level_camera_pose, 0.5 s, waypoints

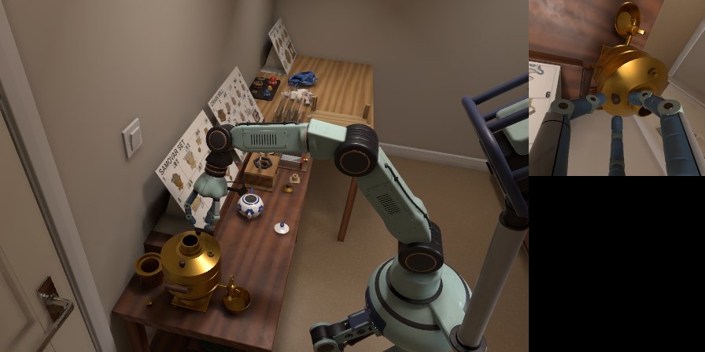R -129 781 796, -21 92 -33, -40 -38 -83, 37, tips 0 -26 146, 23 14 146, -23 13 146. Base. Camera 1039, 4 61 79, 100 -6 0
R468695449479592467460462417037t500500500i500500500m500500500 B500500500

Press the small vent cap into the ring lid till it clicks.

R485685448479592468460462417037t500501499i499500500
